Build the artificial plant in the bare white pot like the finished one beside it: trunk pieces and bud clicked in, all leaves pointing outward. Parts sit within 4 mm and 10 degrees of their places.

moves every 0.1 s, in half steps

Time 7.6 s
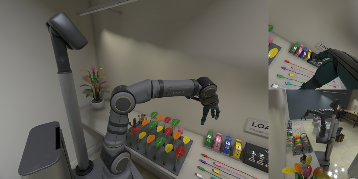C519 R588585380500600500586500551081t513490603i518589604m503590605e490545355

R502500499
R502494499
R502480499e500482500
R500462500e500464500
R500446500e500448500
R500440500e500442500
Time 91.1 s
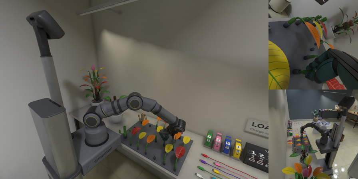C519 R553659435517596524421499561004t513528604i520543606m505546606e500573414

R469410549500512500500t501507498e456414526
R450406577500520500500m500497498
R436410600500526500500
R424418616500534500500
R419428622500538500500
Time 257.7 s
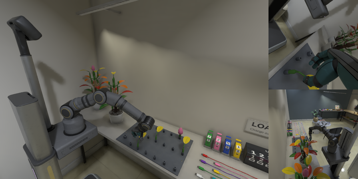C519 R504652428517596524421499562031t512517604i521561606m505561605e452571424

R501552498499498498500e510532478
R501530502
hold
hold
hold
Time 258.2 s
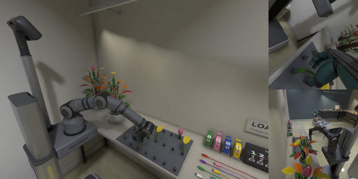C519 R505659428518596524421500561031t512517604i521561606m505561605e453575421

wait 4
R499500502
hold
hold
R498498501
hold
hold
R500508500t500503500i499496500m500497500
R499518498t500505500i499494500m500495500
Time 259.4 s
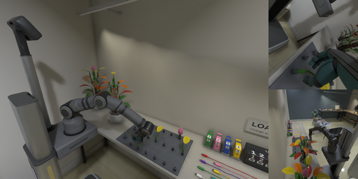C519 R504659428518596524421500561028t512519604i520559606m505559606e453575421

R499526498i500494500m500495500
R498530499t500504500i500494500m500494500e503518489
R500526500t500504501i500494500m500494500
R501522502t500504501i500494500m500494500
R501514502t500504500i500494500m500494500
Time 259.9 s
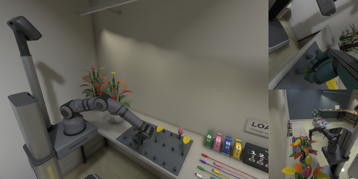C519 R504664428518596524421500561013t513525605i520550606m505551606e453578420

Rt500507500i500493500m500494500
Rt500507499i500493499m500494499
Ri500499499m500498499
Ri499496498m500498498
Rt501508497i498495498m500496498
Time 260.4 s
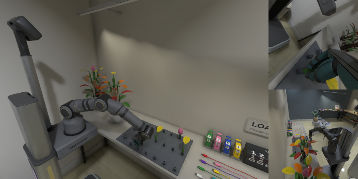C519 R504665428518596523421500561006t513528605i521546606m505547605e454579420

Rt501506498m500496499
Rt501505498i499496499m500497499
hold
hold
R500488500t500506498
R500476500
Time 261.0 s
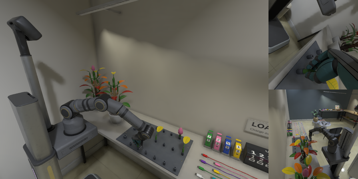C519 R504664428518596524421500561005t513528604i520545606m506546605e454579420

R500460500500502500500
R501444504500504500500
R505416515500514500500
R509388531500524500500
R515366552500538500500
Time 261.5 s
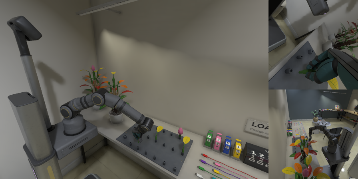C519 R505650430520596522426500567005t512528604i520545606m506546605e450570421

R522360573501548502500
R524362589501556502500
R524368601501562502500
R522374608500568500500t502506499
R519380613500572500500
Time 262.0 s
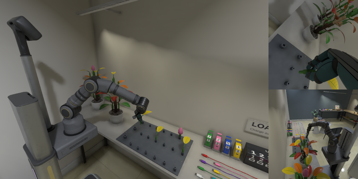C519 R510624448527596512458501591005t513528604i520545606m506546605e440552428

R515386614500574500500
R511390614502576499500
R505394613502576499500
R498394611502578499500t501507498
R489396610502576499500
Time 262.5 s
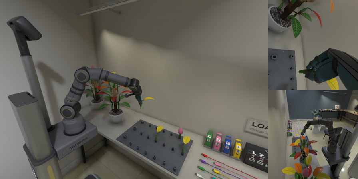C519 R511602469529596497509501600005t513529605i520545606m506546605e424540437

R482398608502576499500i499496499
R474404602502574499500m499497499
R466408596502570499500
R457412588502568499500i499496498
R449416582502566499500
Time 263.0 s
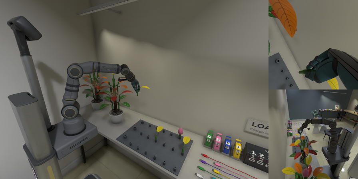C519 R504584488524596483554501584004t513529605i521545606m505546605e410535443

R438418579502566499500
R427418576502566499500
R413416572499568498500
R401418567499568498500
R387422563499568498500
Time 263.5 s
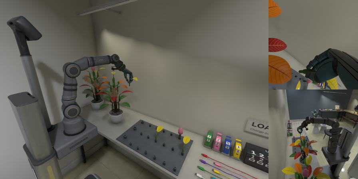C519 R487568502515596475585501553004t513529605i521545605m505546605e403534445

R377428557501566498500
R371438549502560499500
R370450541502552499500
R382470531500540500500
R401488523498530501500
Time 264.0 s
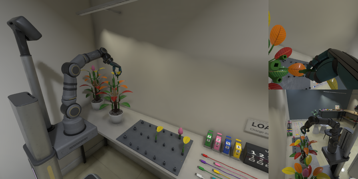C519 R462558510506596472598499520004t513529605i521545605m505546605e400534448

R429510515498520501500
R459524508
R480524504501506502500
hold
hold
